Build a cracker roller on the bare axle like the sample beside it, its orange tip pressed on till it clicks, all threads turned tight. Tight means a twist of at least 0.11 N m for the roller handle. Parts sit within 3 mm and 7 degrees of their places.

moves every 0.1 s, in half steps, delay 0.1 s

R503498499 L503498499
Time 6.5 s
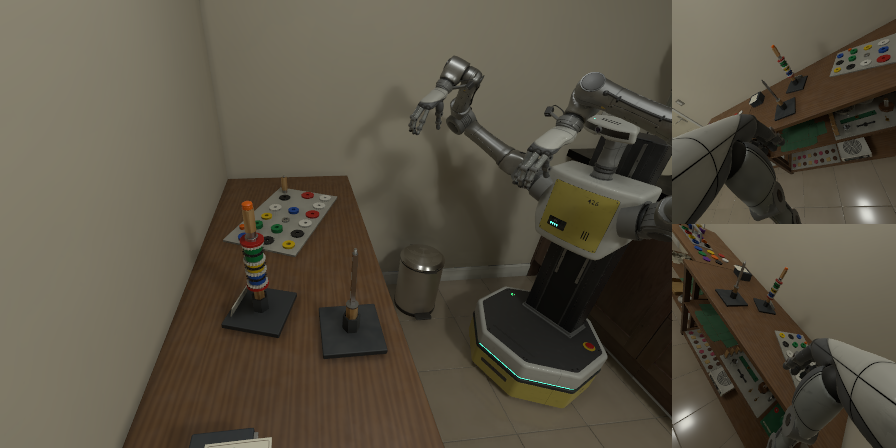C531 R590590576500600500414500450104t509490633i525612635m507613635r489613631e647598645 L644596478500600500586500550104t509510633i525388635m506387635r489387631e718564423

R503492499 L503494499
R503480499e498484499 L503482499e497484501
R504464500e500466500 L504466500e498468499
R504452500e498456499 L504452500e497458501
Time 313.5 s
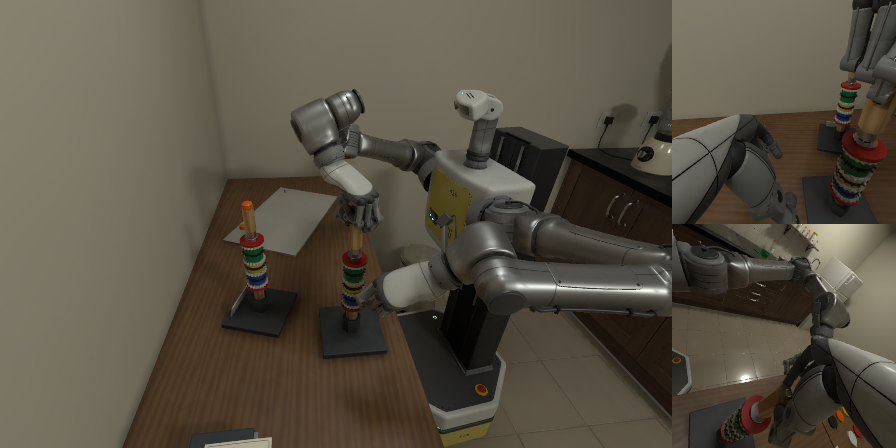C531 R512597405500600499586500449013t516530622i518570623m507547580r489543572e508578494 L524621376481587546592500538032t514483623i516416624m507453580r489457571e642581347

Rt500501500i500496500
Rt500502500i500498499m500500499
R502498505500522500500t500508498i501492497m500500497r500500497e488496521
R504498502500560500500t501514496i502487494m500500496
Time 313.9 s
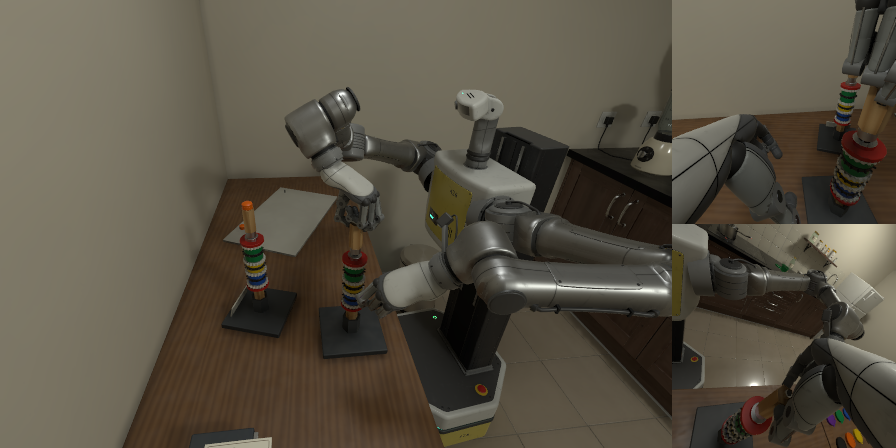C531 R512596405500600500584500446011t516530622i518569623m507547579r489543571e508577494 L524621376481587546592500538032t514483623i516416624m507453580r489457571e642581347

R503498504500590500500t501515495i502486494r500500497
R504498506500600500500t501516495i503485494m500500497r500500497e467466589
R504498506497600501500t501516495m500500497r500500497
R505498503497600501500t501516495m500500497r500500497
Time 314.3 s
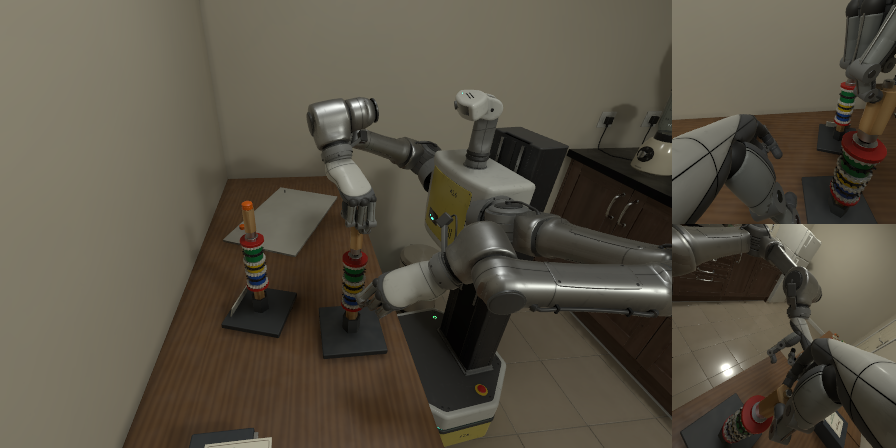C531 R512597405500600501522501403010t517532622i519568623m507547574r489544566e502570512 L524620376481587546592500538032t514483623i516416624m507453580r489457571e643581347

R504498502498600499500t501516495m500500497r500500497
R504498502498600499500t501516495m500500497r500501497
R504498502499600502500t501516495m500500497r500501497e552422494
R504498502499600502500t501516495m500500497
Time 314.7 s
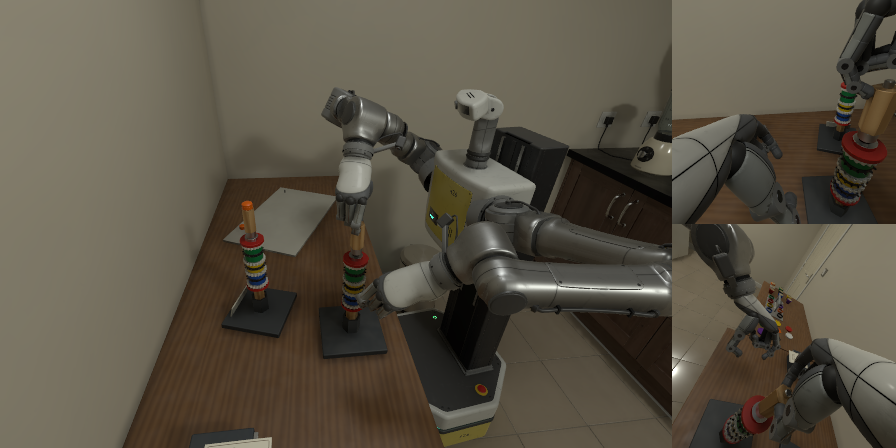C531 R512597405501600501460501408010t517532622i519568623m507547571r489544563e509555517 L524621376481587546592500538032t514483623i516416624m507453580r489457571e642581347

R504498502499600502500t501516495m500501497r500501498
R504498502499600502500t501516495e576448441
R504498502501578503500t501516495m500501499r500501499
R503498504501540503500t501516495m500501499r499501499
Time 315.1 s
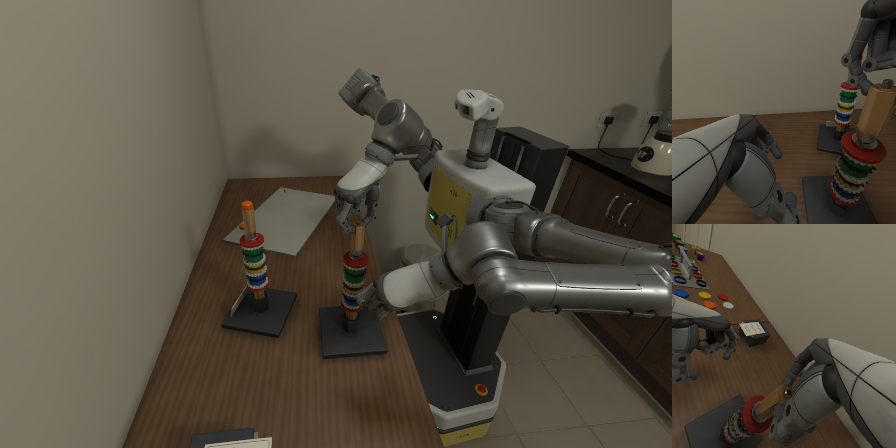C531 R513597405501600500412501453010t517532622i519568623m507548568r489545561e522544508 L524621376481587546592500538032t514483623i516416624m507453580r489457571e642581347

Rt501515495
R500498504t501515495
Rt501515495
Rt501515495
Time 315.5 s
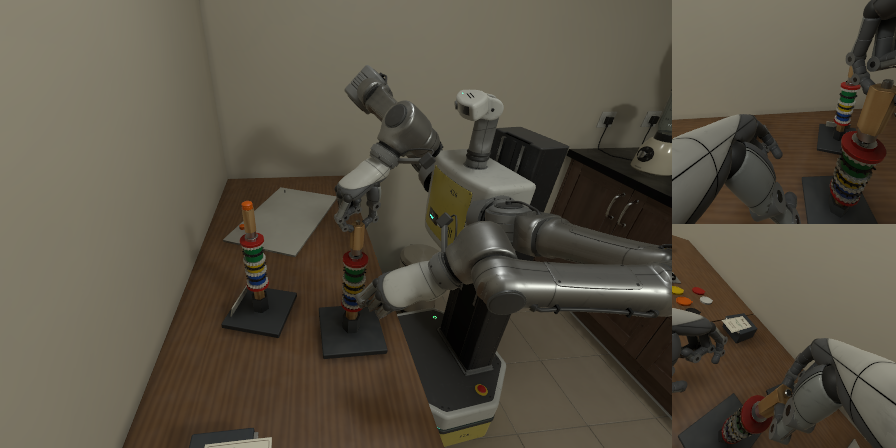C531 R512597405500600500410500457011t517532622i519568623m507549567r488546560e523543507 L524621376481587546592500538032t514483623i516416624m507453580r489457571e642581347

Rt501515495
Rt502515495
Rt501510497i501490496
R501498503500496500500t500502499i500498499
R501498503500492500500t500499500i500501500
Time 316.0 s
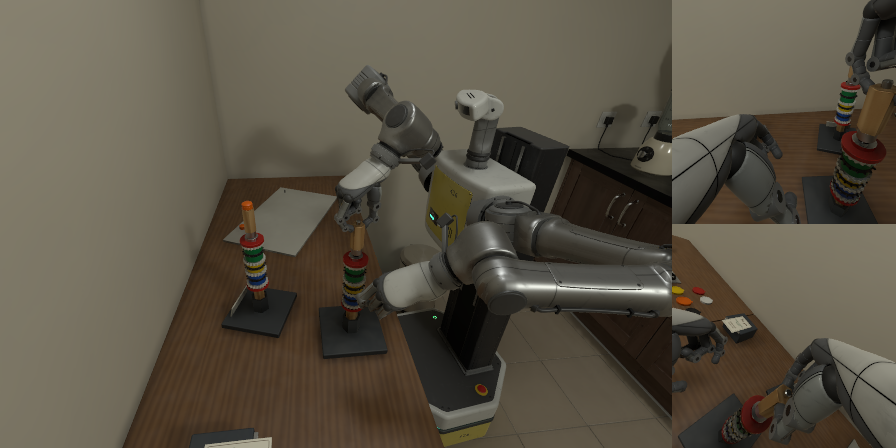C531 R512597405500600500410500456011t516531622i519568623m507549567r488546560e523544507 L524621376481587546592500538032t514483623i516416624m507453580r489457571e642581347

R503498504500488500500
R503498504500476500500t500499500
R501498503498446499500i500501500
R501498503498418499500t500497500i500503500e440542544
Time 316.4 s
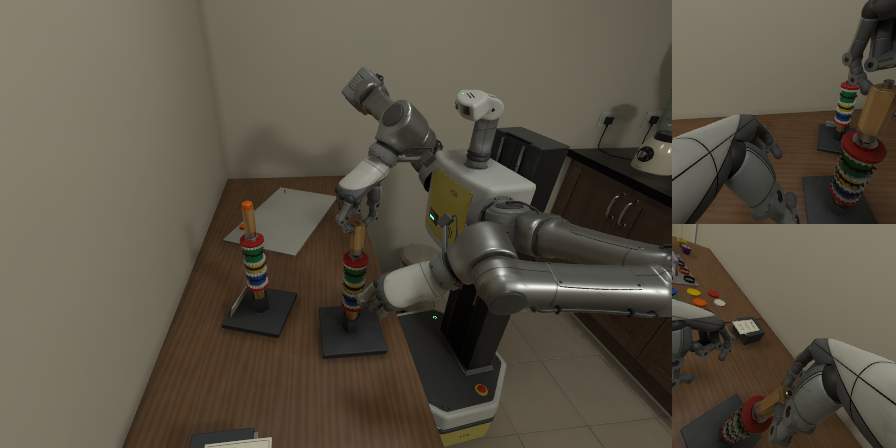C531 R513596405500600500422500438014t516529622i519570624m507549567r488546560e518546511 L524621376481587546592500538032t514483623i516416624m507453580r489457571e642581347

R500500504500406500500t500496500i500504500
R500498504500406500500
R501498503499406497500t500499500m500499502r500499502
R502498501499404497500t500501500i499501500m500499506r500499505
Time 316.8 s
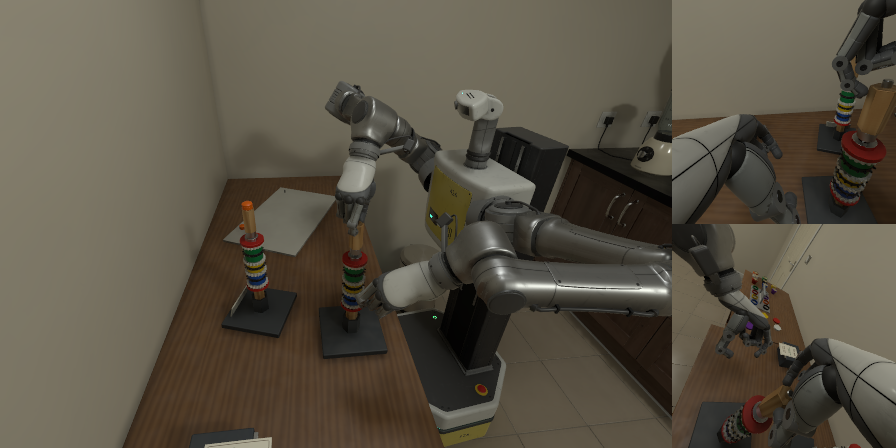C531 R512597405499600501479501402020t516526622i519574624m507549568r488546561e506559517 L524620376481587546592500538032t514483623i516416624m507453580r489457571e642581347

R502498501499404497500m500499506r501499506
R501498503498404499500m500500507r501499506e483568454
R503500504500406500500m500500506r500499505
R503498504501406498500t501502500i500497500m499500506r500499505
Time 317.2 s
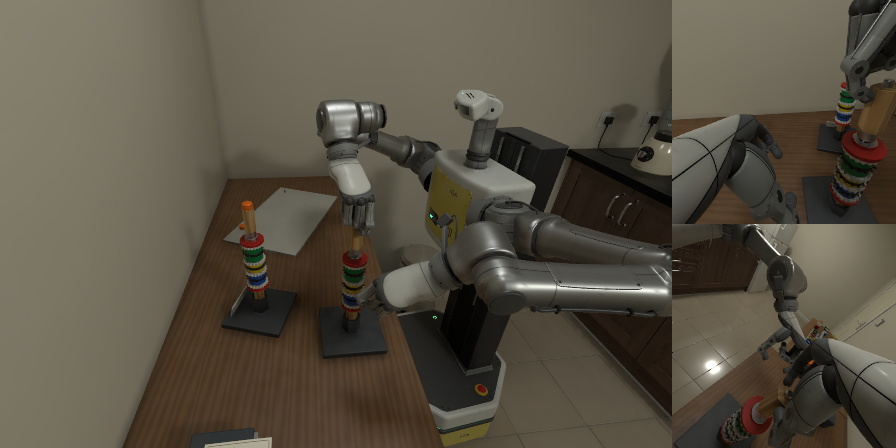C531 R512596405499600500546500411018t516527622i518575624m507548577r489544568e502573509 L524621376481587546592500538032t514483623i516416624m507453580r489457571e642581347

R504498502501404498500t501505500i500495500
R504500502501416498500i500495500
R505500503503450499500t501505500i501495500
Rt500499500i500497500
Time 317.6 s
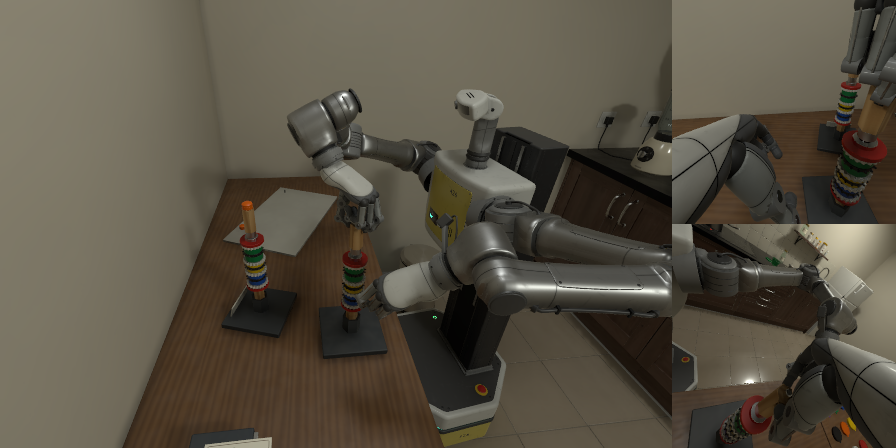C531 R512597405500600499586499449012t516531622i518571624m506547580r489544571e509577493 L524621376481587546592500538032t514483623i516416624m507453580r489457571e642581347

Rt500504499i500495498r500500499
R501498507500512500500t501510497i502490495m500500497r500500497
R501498503500548500500t502517495i503485493e470494552
R501498503500582500500t501515495m501500497r500500497
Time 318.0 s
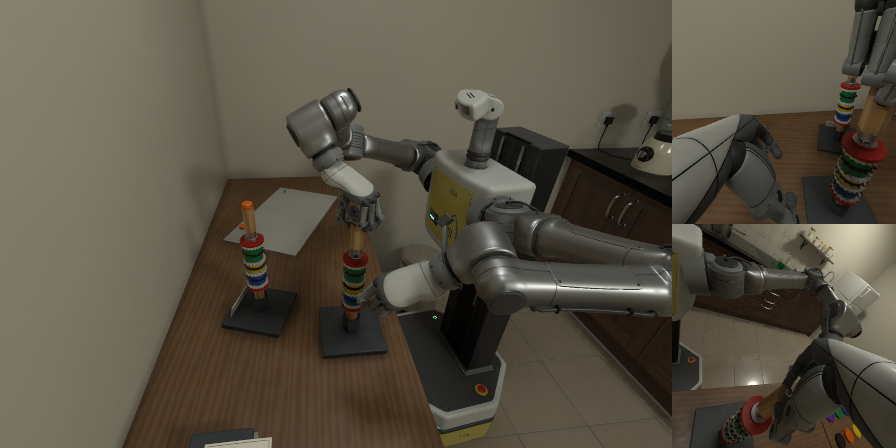C531 R512597405500600500579500438010t517532622i519569623m506547578r489544569e507577497 L524621376481587546592500538032t514483623i516416624m507453580r489457571e642581347

R504498506500598500500t501516495i502485494m501500497r500500497
R504498504499600502500t501515495m500500497r500500497e484452581
R505498503497600501500t501515495m500500497r500500497
R505498503497600501500t501515495m500500497r500501497
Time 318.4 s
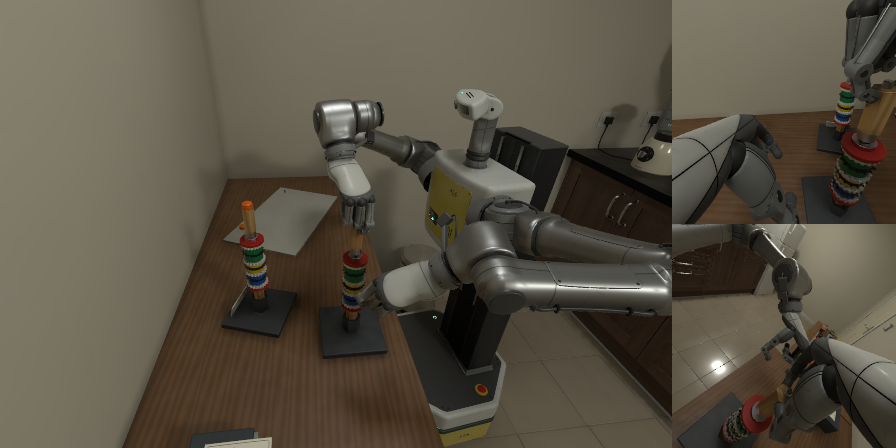C531 R512597405500600501510501400010t517532622i519568623m507547574r489544565e503567514 L524621376481587546592500538032t514483623i516416624m507453580r489457571e643581347

R504498502498600499500t501515495m500500497r500501497
R504498502498600499500t501515495m500500497r500501497e553420501
R504498502499600502500t501515495m500500497
R504498502499600502500t501515495m500500497r500501498
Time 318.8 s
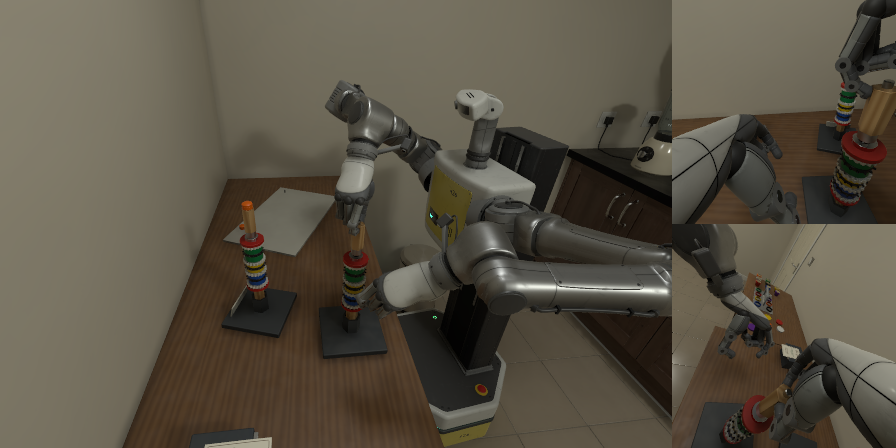C531 R512597405501600501449501414010t517532622i519568623m507547570r489545562e512550516 L524621376481587546592500538032t514483623i516416624m507453580r489457571e642581347

R502498501499600502500t501515495m500501498
R501498503501588503500t501515495r500501499e572458440
R503496504501552503500t501515495m500501499
R503496504t501515495
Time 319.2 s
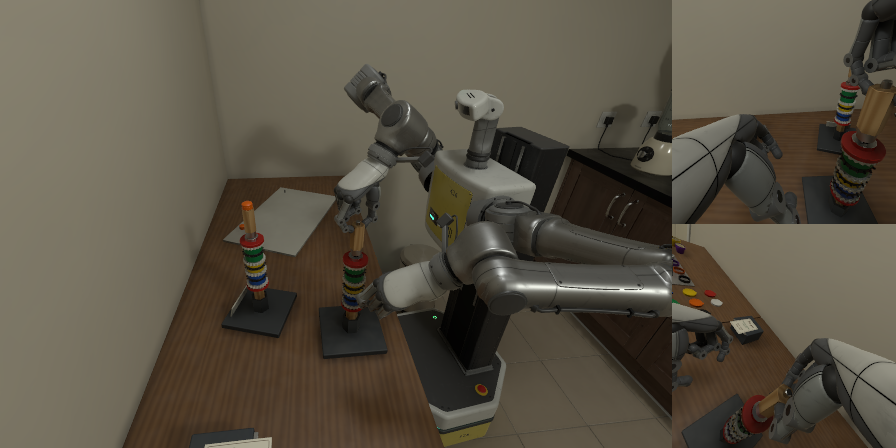C531 R513597405500600500410500456010t517532622i519569623m507548568r489546560e525542507 L524621376481587546592500538032t514483623i516416624m507453580r489457571e642581347

Rt501515495
Rt501515495
R504498502t501515495
Rt501515495
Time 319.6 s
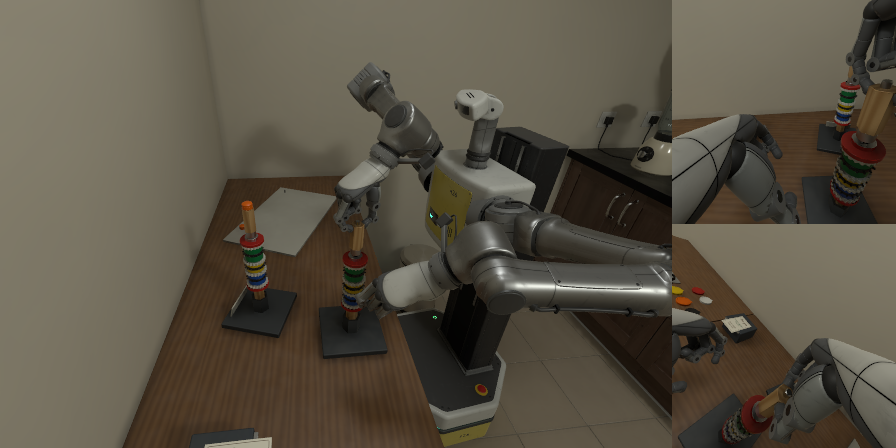C531 R512597405500600500410500457010t517532622i519569623m507549567r489546560e525542507 L524621376481587546592500538032t514483623i516416624m507453580r489457571e642581347

Rt501515495
Rt501515495
Rt501512497i501489496
R501498503500496500500t500504499i500496499
R501498503500492500500t500499500i501500500
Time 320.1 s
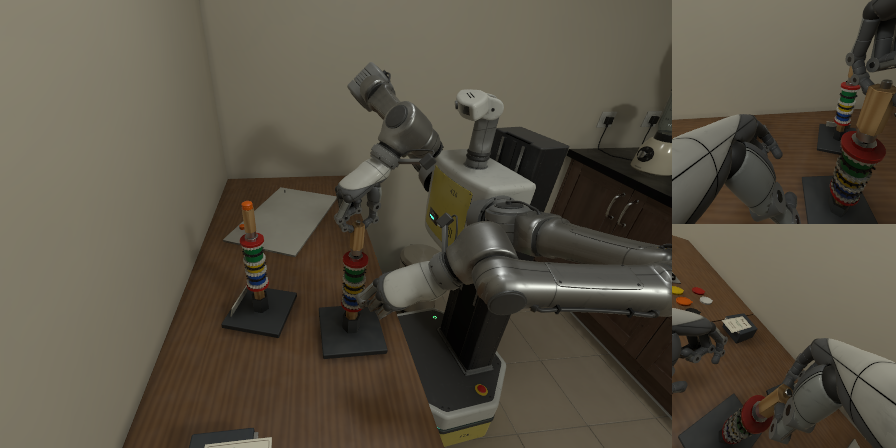C531 R512597405500600500410500457011t517532622i518569623m507549567r489546560e525542507 L524621376481587546592500538032t514483623i516416624m507453580r489457571e642581347

R503498504500490500500i501500500
R503498504500482500500t500499500i500501500
R501498503500448500500
R501498503500410500500t500498499i500503499e431546549
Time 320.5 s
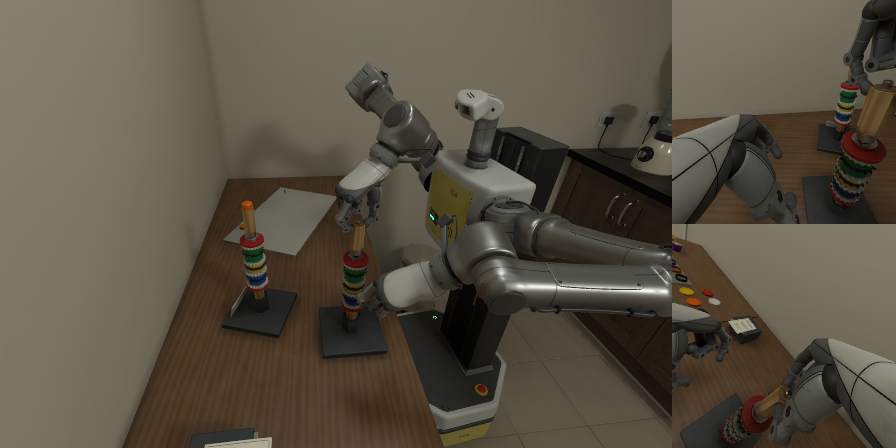C531 R513597405500600501416500446014t516530622i518571624m507549567r489546560e520544511 L524621376481587546592500538032t514483623i516416624m507453580r489457571e642581347

R500500504499390497500t500496499i500504499
R500498504499386497500
R501498503498386499500t500499500i500501500
R502498501498388499500t500500501m500499505r500498505
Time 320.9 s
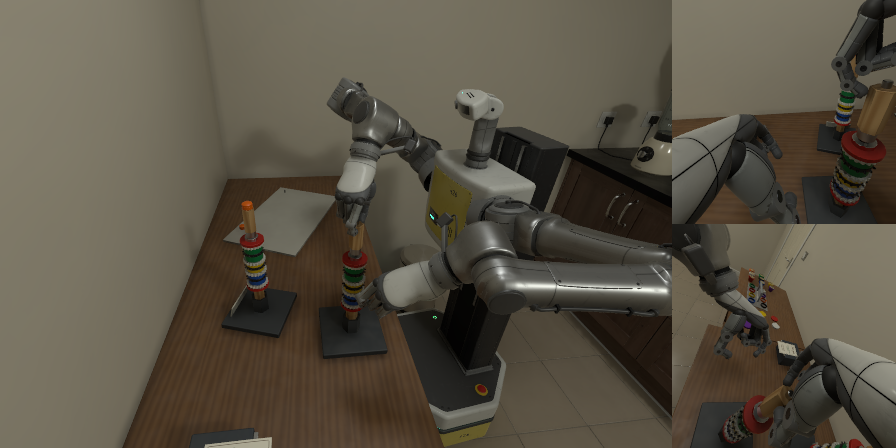C531 R512597405499600501489501401019t516526621i518575623m507549567r489546560e505560517 L524621376481587546592500538032t514483623i516416624m507453580r489457571e642581347

R502498501499386497500i499500501m500498508r500497507
R501498503499386497500i499499501m500499512r500498510e498572423
R501500503501386498500t501504500i500496500
R503498504501394498500t501505500i501495500
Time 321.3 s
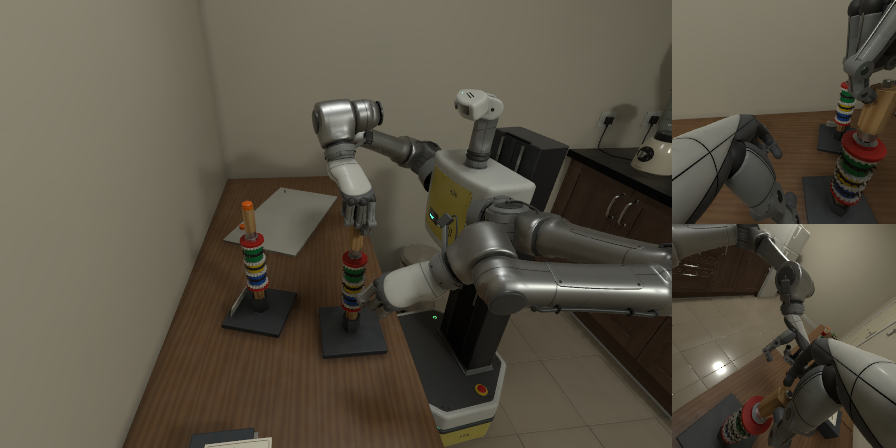C531 R512596405499600500565500424017t516527622i518573624m507547579r489543570e504574504 L524621376481587546592500538032t514483623i516416624m507453580r489457571e643581347

R507500504501430498500t501505500i501495500
Rt501505500i501495500
Rt500502500i500497499
R502498505500506500500t501508498i501492496m500500497r500500498
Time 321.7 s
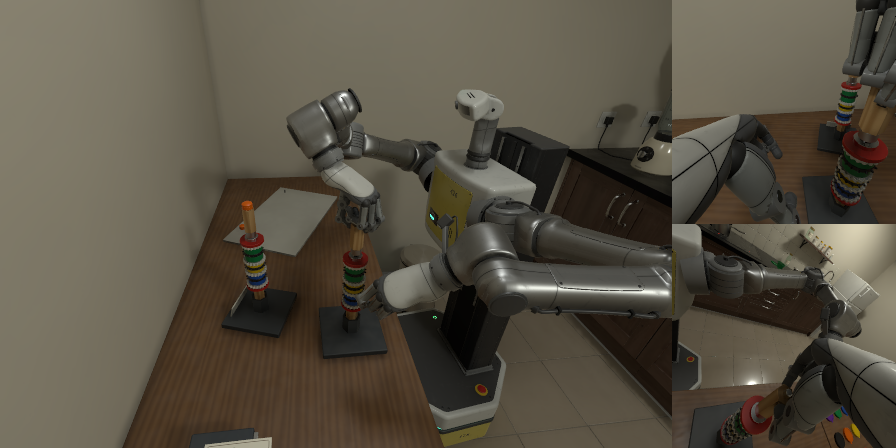C531 R512597405500600500585500448011t516531622i518570624m507547580r489544571e509576494 L524621376481587546592500538032t514483623i516416624m507453580r489457571e642581347

R501498503500540500500t501514495i502486493r500500497e478494536
R502498501500576500500t501516495i502485493m500500496r500500497
R502498505500594500500t501516495i502485493m500500497r500500497
R504496506498598499500t501516495i503485494m500500497r500500497e484450581
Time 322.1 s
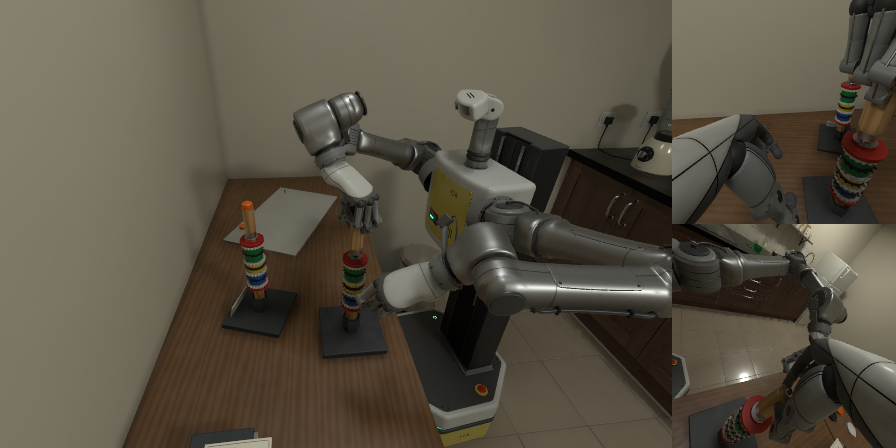C531 R512597405500600501561501421010t517532622i518568623m507547577r489544568e503573507 L524621376481587546592500538032t514483623i516416624m507453580r489457571e642581347

R504496504497598501500t501516495m500500497r500500497
R504498502497598501500t501515495m500500497r500501497
R504498502497598501500t501515495m500500497r500501497
R504498502500598500500t501515495m500500497r500501497
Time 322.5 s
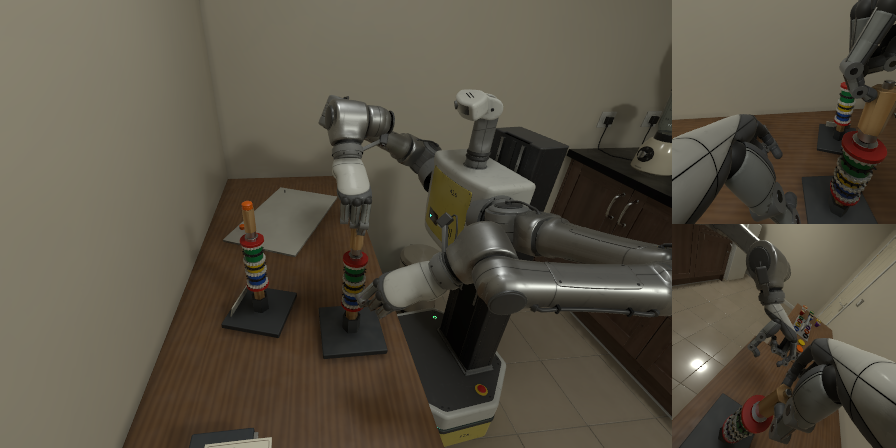C531 R512597405500600501494501400010t517532622i519568623m507547573r489544564e506558518 L524620376481587546592500538032t514483623i516416624m507453580r489457571e643581347

R504498502500598500500t501515495m500500497r500501497e565422481
R504498502499600502500t501516495m500500497
R504498502498600504500t501516495m500501498r500501498
R503498504501592503500t501515495m500501498r500501499
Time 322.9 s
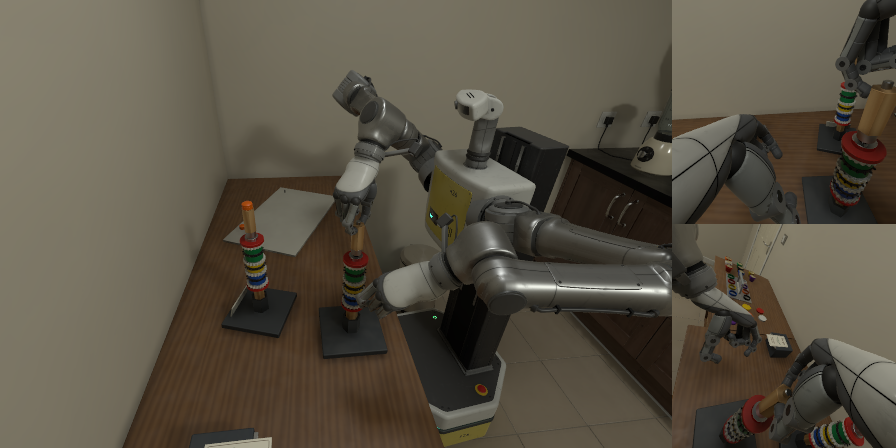C531 R512597405501600500430501429010t517532622i519568623m507547569r489545561e520543512 L524621376481587546592500538032t514483623i516416624m507453580r489457571e642581347

R501498503501558503500t501515495
R501498503501524503500t502516495
Rt502516495
Rt502516495
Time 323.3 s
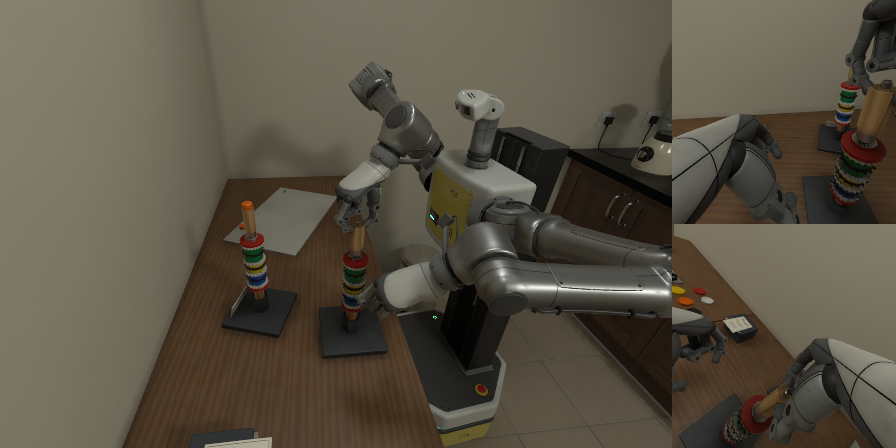C531 R512597405500600500409500458010t517532622i519568623m507548567r489546560e526541507 L524621376481587546592500538032t514483623i516416624m507453580r489457571e642581347

Rt502515495
Rt502515495
R504498500t502516495
Rt502516495
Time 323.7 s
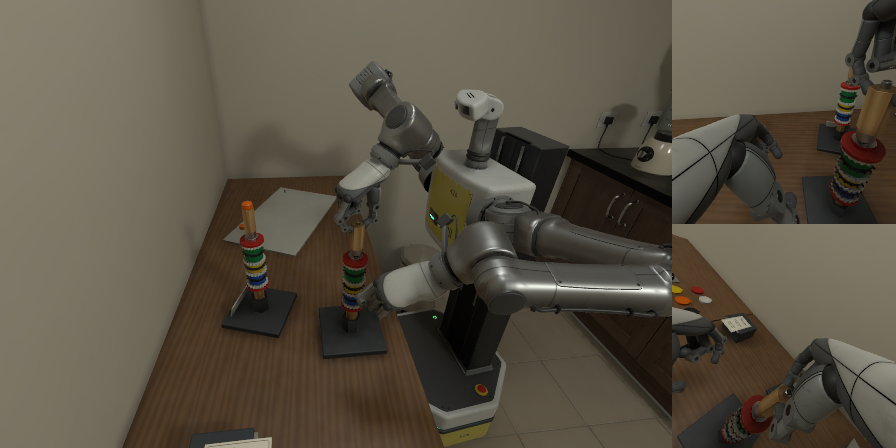C531 R512597405500600500409500458010t517532622i519568623m507548567r489546560e526541506 L524621376481587546592500538032t514483623i516416624m507453580r489457571e642581347

Rt502516495
Rt502515495
Rt502515495
Rt502516495
R503498504500498500500t501508498i501492497
R503498504500494500500t500500501i500499500e499500502
R501498503498490499500t500499500i500501500e496502504
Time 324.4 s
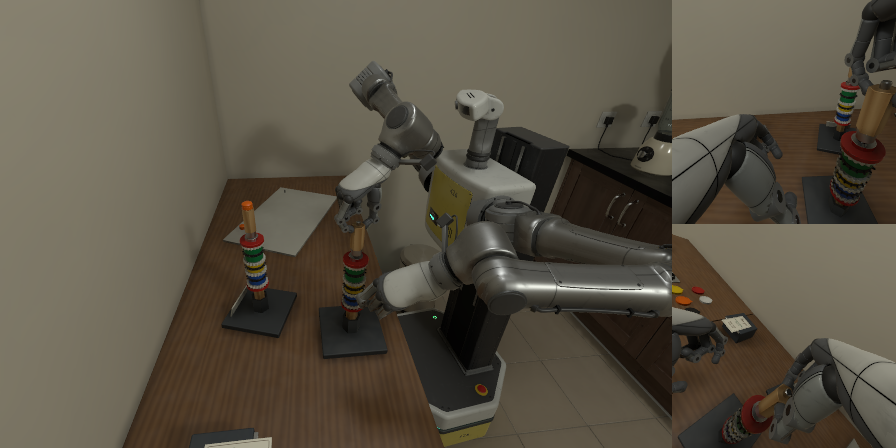C531 R513597405500600501410500457011t517532622i519569624m507548567r489546560e526541507 L524621376481587546592500538032t514483623i516416624m507453580r489457571e642581347

R501500503498488499500
R501500503500466500500t500500499i500500499
R501498503500426500500t500499500i500501500
R500500504500398500500t500496500i500504500e421556552
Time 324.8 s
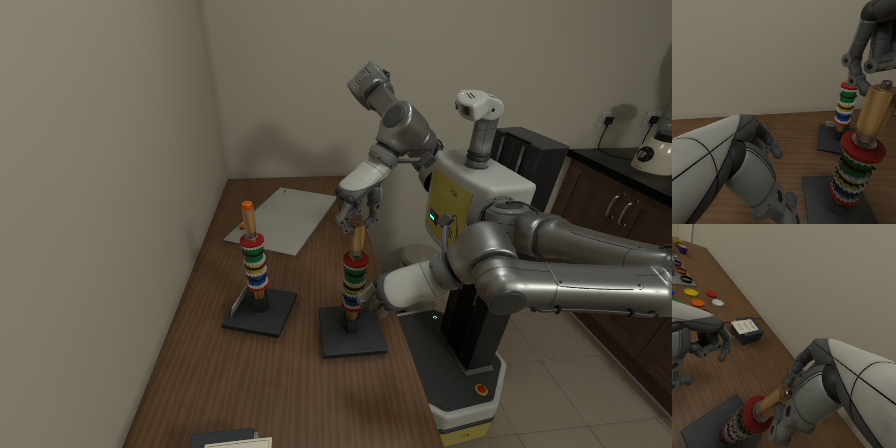C531 R513597405500600501421500439014t516530622i519571624m507548567r489546560e520544512 L524621376481587546592500538032t514483623i516416624m507453580r489457571e642581347

R499498506498388499500t499496500
R500498504499386497500i499503500m500499503r500499503
R501498503499386497500t500499500m500499506r500498505
R500498500498386499500t500501500m500498508r500499506
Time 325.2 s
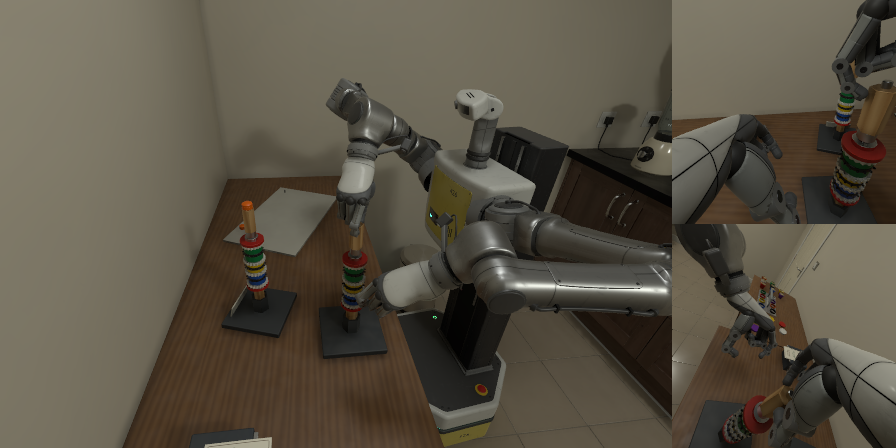C531 R513597405499600501489501401019t516526622i518575624m507548569r489546562e505561517 L524620376481587546592500538032t514483623i516416624m507453580r489457571e642581347

R502500501498386499500t500501500m500499507r500499506
R501500503501386498500t501503500i500496500m500500507r500499507e510566407
R503498504501386498500t501505500i500495500
R505498503501410498500t501505500i500495500
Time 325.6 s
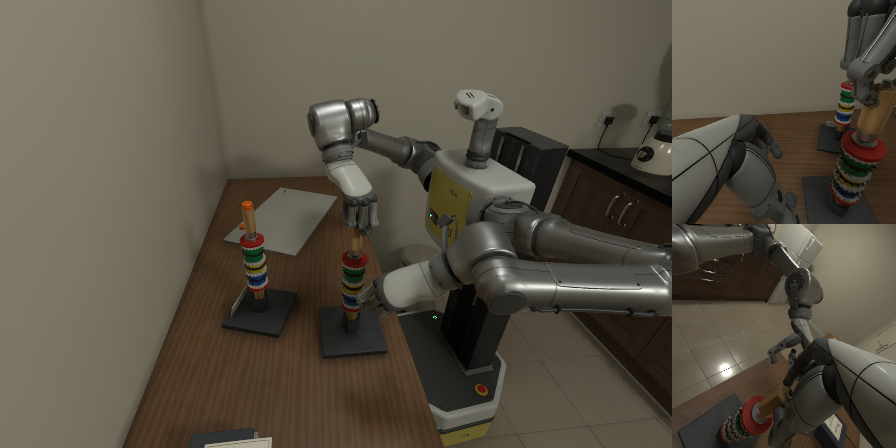C531 R512597405499600500566500425016t516528622i518573624m507546579r489544570e505575501 L524621376481587546592500538032t514483623i516416624m507453580r489457571e643581347

R505500503501454498500t501505500i501495500
Rt500501500i500499500
Rt500505498i501494497m500500499r500500498
R502500505502522501500t501511496i502488494m500500496r500500497
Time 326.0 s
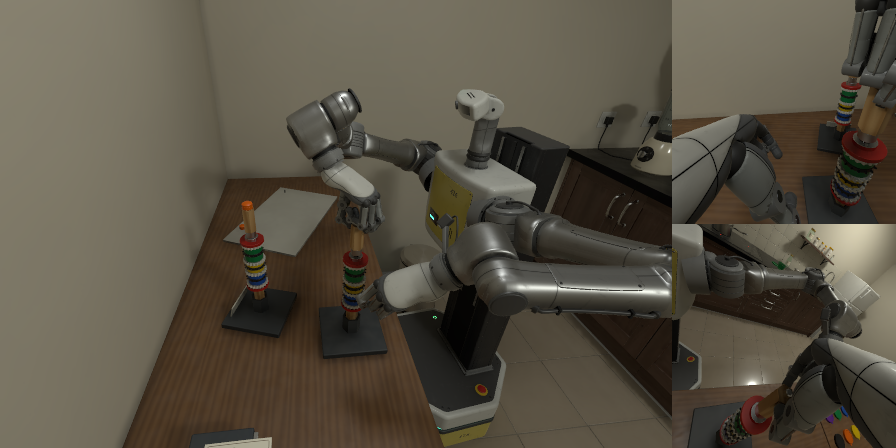C531 R512597405500600499586500448011t516531622i518570624m507547580r489544571e509576494 L524620376481587546592500538032t514483623i516416624m507453580r489457571e642581347

R504500502502560501500t501515495i503485493r500500497e469488558
R503498504500586500500t501515496m500500496r500500497
R504496506498596499500t501515496m500500497r500500497
R504498504498600499500t501515496m500500497r500500497e495440573
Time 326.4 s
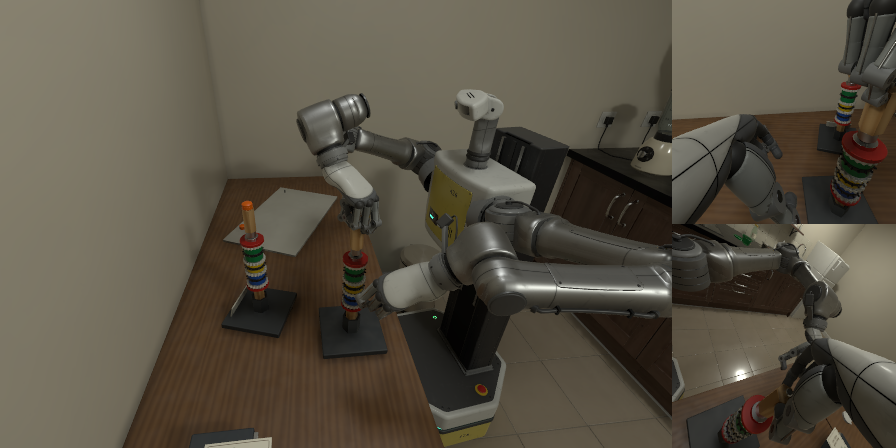C531 R512597405500600501546501411010t517532622i519568623m507547575r489544567e503571509 L524620376481587546592500538032t514483623i516416624m507453580r489457571e643581347

R504498502497600501500t501515495m500500497r500500497
R504498502497598501500t501515495m500500497r500501497
R503498504497598501500t501515495m500500497r500501497
R503498504499598502500t501515495m500500497r500501497e563418493
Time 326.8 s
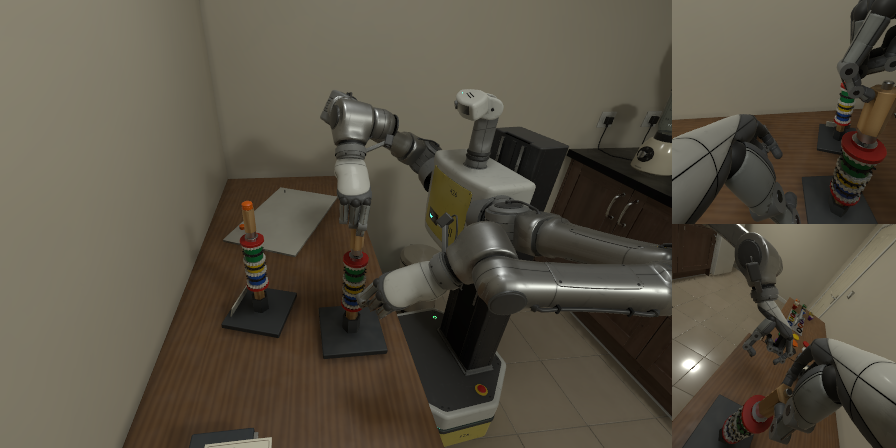C531 R512597405500600501485501401009t517532622i519568623m507547571r489544564e508554518 L524621376481587546592500538032t514483623i516416624m507453580r489457571e643581347

R503498504499598502500t501515496m500501497
R504498502499600502500t501515496r500501498
R502498501499600502500t501515496m500501499e583450436
R501498503499578502500t501515495r500502499
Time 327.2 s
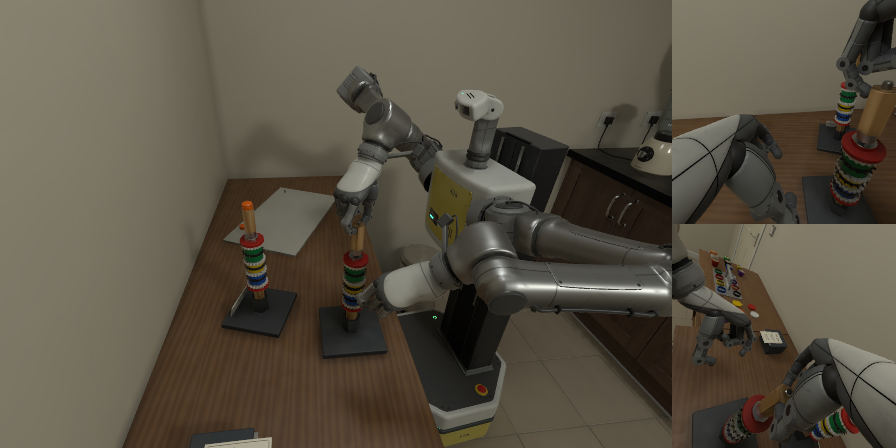C531 R513597405501600500424501435010t517532622i519568623m507548568r489545561e524541510 L524621376481587546592500538032t514483623i516416624m507453580r489457571e642581347

R503498504501540503500t501515495
Rt502515495
Rt502514495
Rt502515495
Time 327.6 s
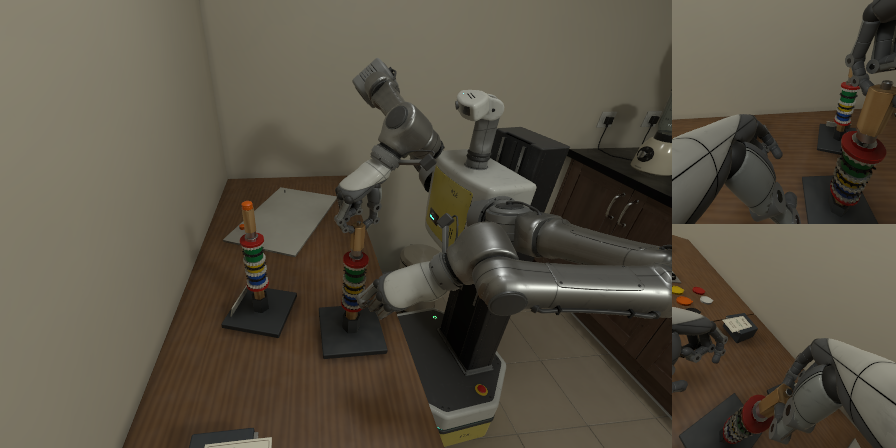C531 R512597405500600500409500457010t517532622i519568623m507548568r489547560e528539507 L524621376481587546592500538032t514483623i516416624m507453580r489457571e642581347

Rt502515495
Rt501511497i501489496
R502498501500496500500t500504499i500496499
R501498503500492500500t500499500i501500500
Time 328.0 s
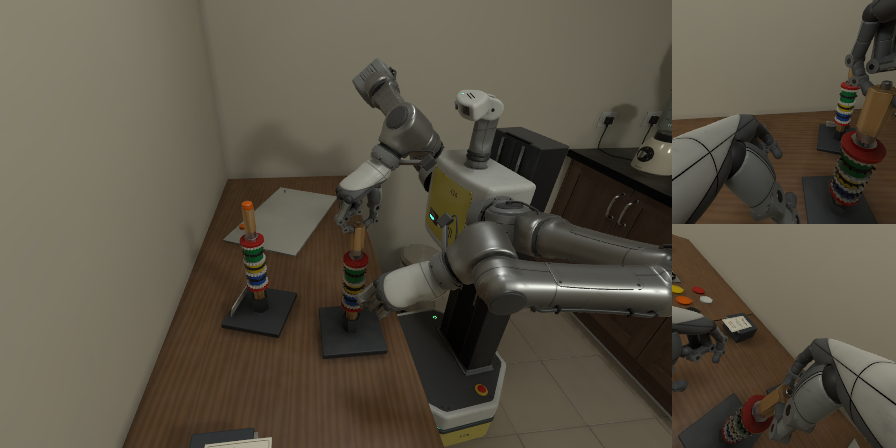C531 R513597405500600500410500456011t517532622i518569623m507548568r489547560e528539507 L524621376481587546592500538032t514483623i516416624m507453580r489457571e642581347

R501498503500488500500i501501500
R501498503498480499500
R501498503498452499500t500499500i500501500
R500498504500424500500t499497500i499502500e438536545
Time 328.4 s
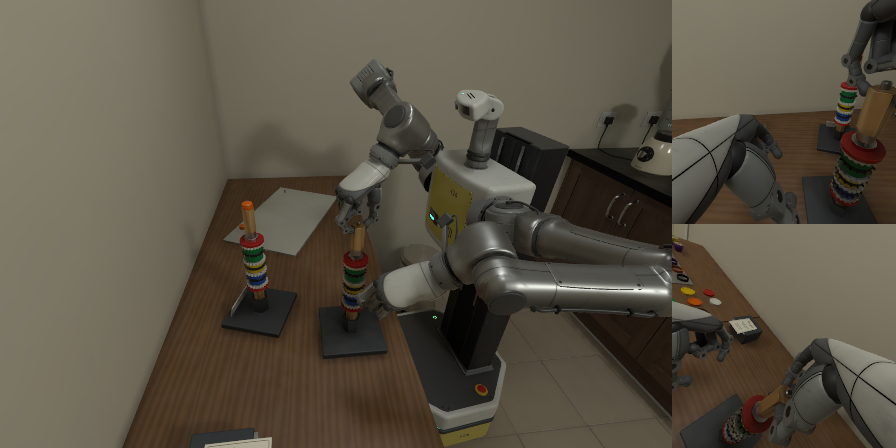C531 R513597405500600500416500445013t516530622i519571624m507548568r489547560e523541511 L524621376481587546592500538032t514483623i516416624m507453580r489457571e642581347

R500498504500408500500i499503499
R501498503498404499500
R501500503499404497500m500500502r500499502
R501498503499404497500e445578498
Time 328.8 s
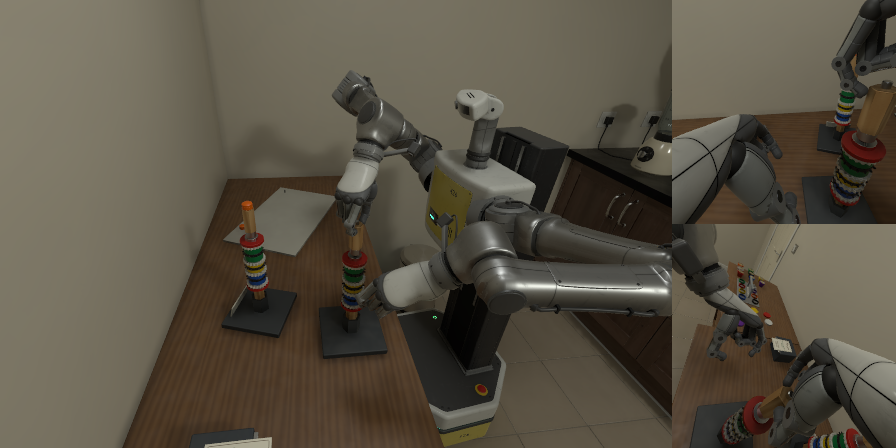C531 R513597405499600501476500403018t516527622i518574623m507548568r489547561e509554518 L524621376481587546592500538032t514483623i516416624m507453580r489457571e642581347

R501498503499406497500m500499503r500499502
R503498504498404499500i500500501m500499505r500498505
R503500504500404500500i499501501m500500506r500498507
R501500503501404498500t500501501i499500501m499500509r500498508
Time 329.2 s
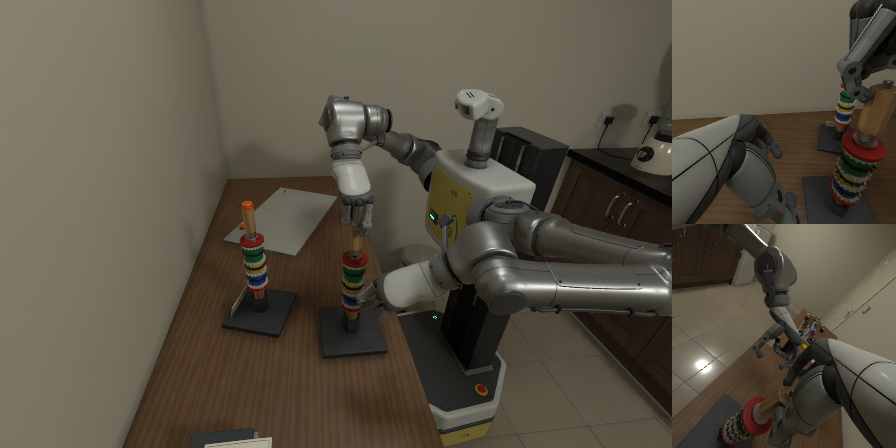C531 R512597405499600500536500407017t516527622i518574623m507547573r489545565e502570511 L524621376481587546592500538032t514483623i516416624m507453580r489457571e643581347

R504498502501404498500t501504500i500496500
R504498502501410498500t501505500i501495500e553518397
R505500503503444499500t501505500i501495500m500500501
R504500504502478501500t500501500i500495500
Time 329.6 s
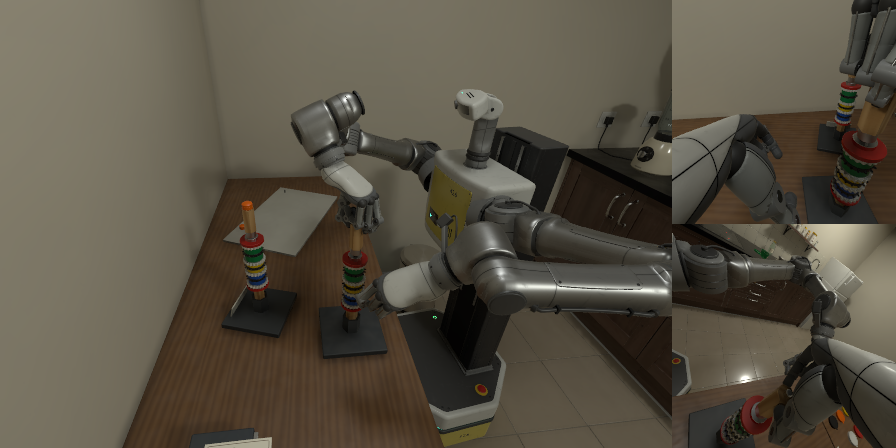C531 R512597405500600499586499449012t516531622i518571624m506547580r489543571e509575494 L524621376481587546592500538032t514483623i516416624m507453580r489457571e642581347

R504498506t500503499i500497498
R502498505500506500500t501509497i501491496m500500497r500500497
R503498504500540500500t501515495i502487493
R504498502502578501500t501515495i502486494m500500496r500500497e462482577
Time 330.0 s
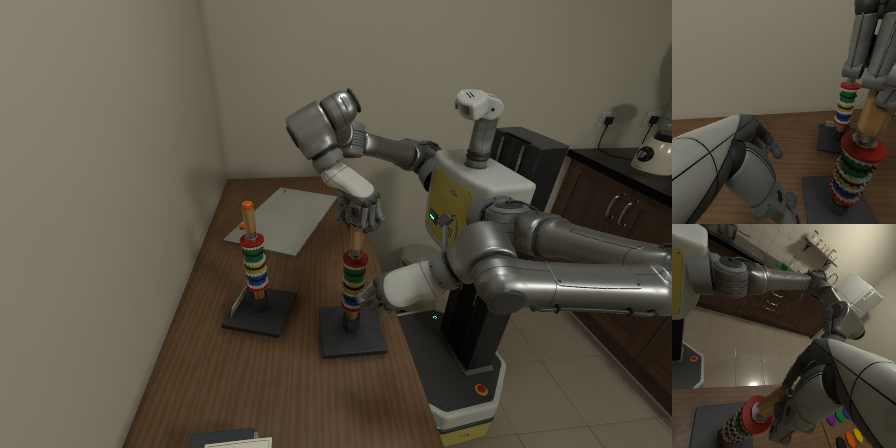C531 R512597405500600500584500446010t517532622i518569623m506547579r489543570e507575497 L524621376481587546592500538032t514483623i516416624m507453580r489457571e642581347

R502496505500596500500t501516495i503486494m500500497r500500497
R504496506498600499500t501515495m500500497r500500497
R503496504497600501500t501515495m500500497r500500497
R504496502497600501500t501515495m500500497r500501497e527416549
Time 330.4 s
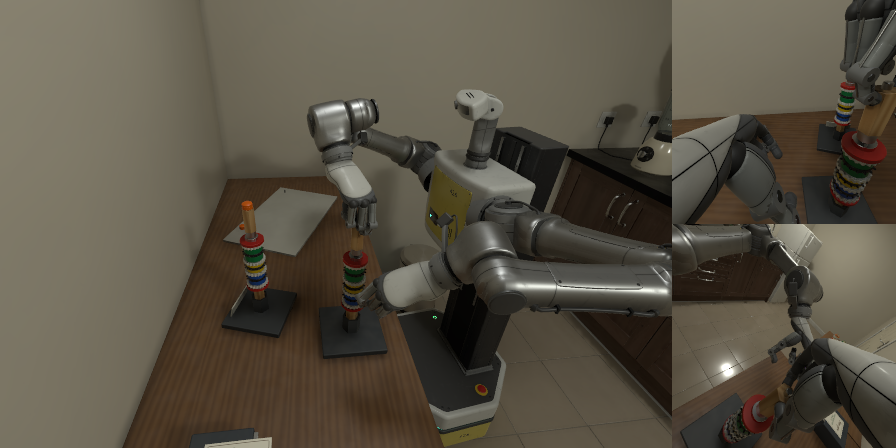C531 R512597405500600501531501405009t517533622i519569623m507547575r489543566e503565514 L524620376481587546592500538032t514483623i516416624m507453580r489457571e643581347

R504496502497600501500t501515495m500500497r500501497
R504498502497600501500t501515495m500500497r500501497
R504498502497600501500t501515495m500500497e571420482
R503496504499600502500t501515495m500501497r500501498
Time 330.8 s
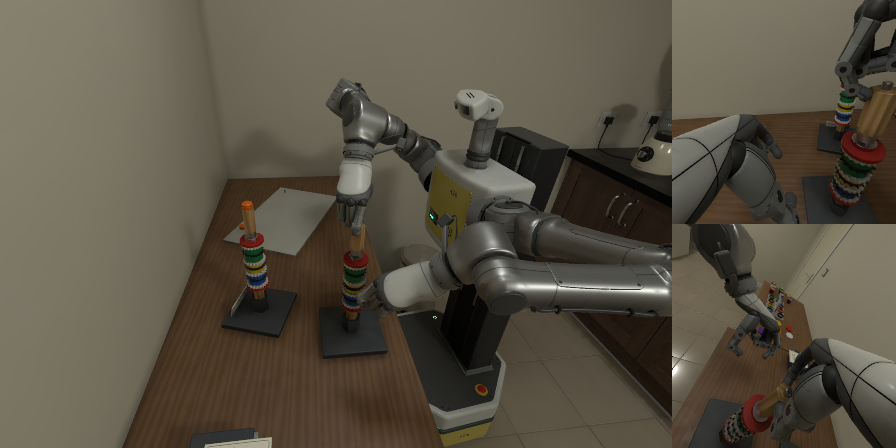C531 R513597405500600501460501408009t517533622i519569623m507547571r489545562e515547517 L524620376481587546592500538032t514483623i516416624m507453580r489457571e642581347

R501496503499600502500t501515495
R502496501499594502500t501515495m500501498r500502499e581458435
R501496503501560503500t501515495
R503496504501524503500t501515495
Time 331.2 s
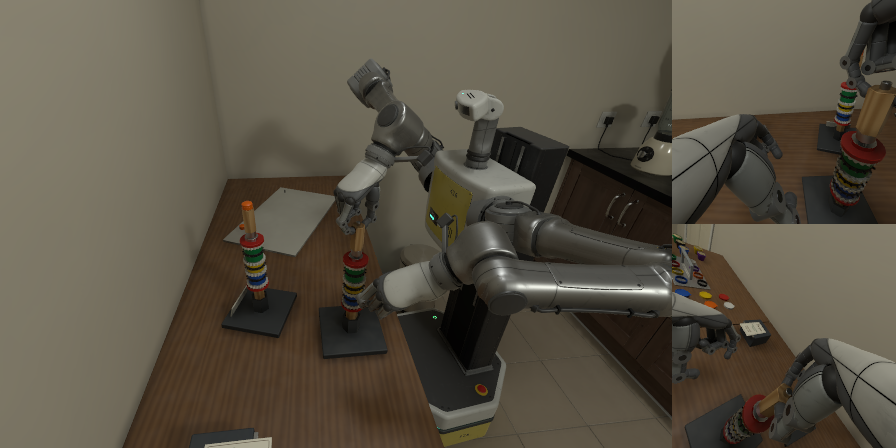C531 R513597405501600500412501453010t517533622i519569623m507548568r489546560e529538507 L524621376481587546592500538032t514483623i516416624m507453580r489457571e642581347

Rt501515495
Rt501515495
Rt501515495
Rt501515495
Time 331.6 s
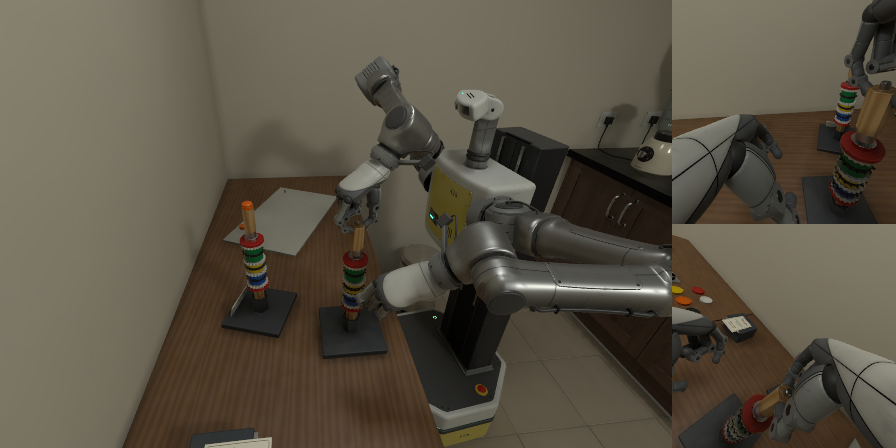C531 R512597405500600500409500457010t517533622i519569623m507548567r489547560e530537507 L524621376481587546592500538032t514483623i516416624m507453580r489457571e642581347

Rt501515495
Rt501515495
Rt501515495
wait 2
R501496503500496500500t501508498i501493498
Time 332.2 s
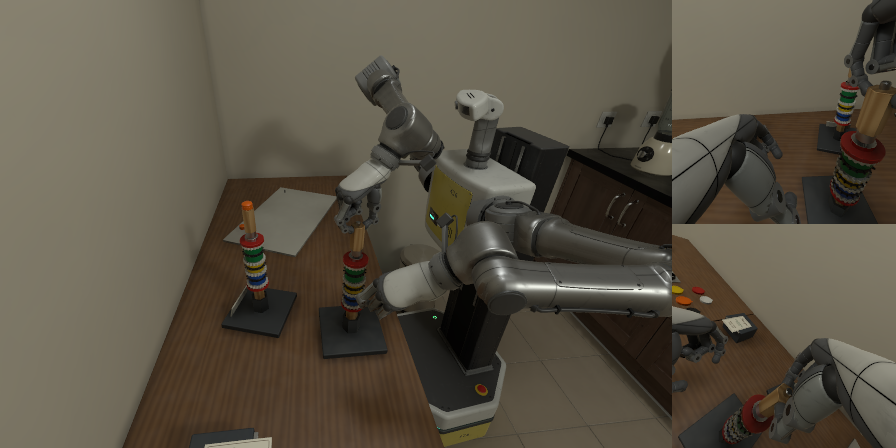C531 R513597405500600500410500457010t517533622i519569623m507548567r489547560e530537507 L524621376481587546592500538032t514483623i516416624m507453580r489457571e642581347

R501496503500492500500t500500499i500499500
R503496504500490500500t500499500i500501500
R503496504500482500500
R503498504500454500500t500499500i500501499
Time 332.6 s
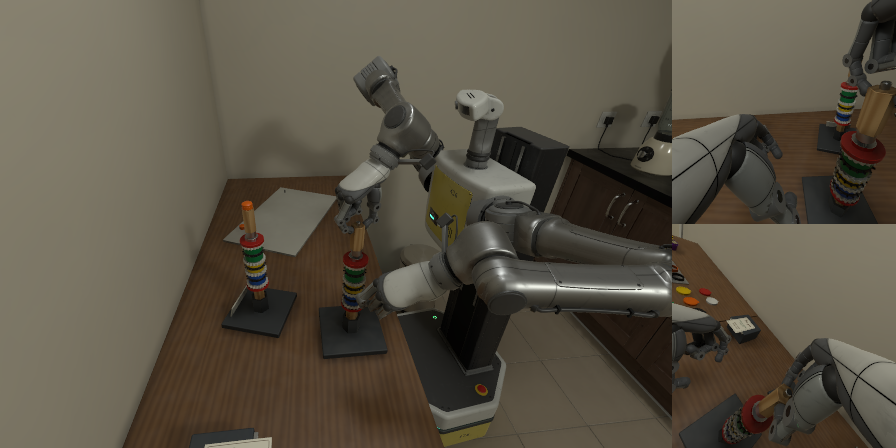C531 R513597405500600501414500450013t516531622i519571624m507548567r489547560e528538508 L524621376481587546592500538032t514483623i516416624m507453580r489457571e642581347

R500498504498424499500
R500500504499408497500t500497500i500503500e423552547
R498498504499406497500i500502500
R501498503498404499500
